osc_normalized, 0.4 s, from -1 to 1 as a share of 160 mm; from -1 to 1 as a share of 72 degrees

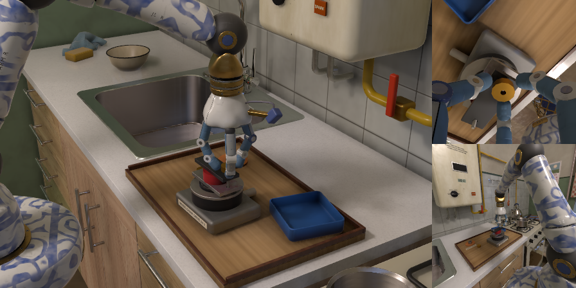R 518 -15 140, 0 0 -100, -91 -41 0, 31, tips 0 -24 147, 20 12 146, -20 12 147. Base. Camera 308 -961 660, 17 88 -44, 98 -20 -2

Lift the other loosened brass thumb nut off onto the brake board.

[-0.001, 0.000, 0.003, 0.002, -0.001, -0.190, 0.74, 0.000, 0.032, 0.000, -0.035, -0.024, -0.001, 0.021, -0.016, 0.002, 0.000, 0.000, 0.000]
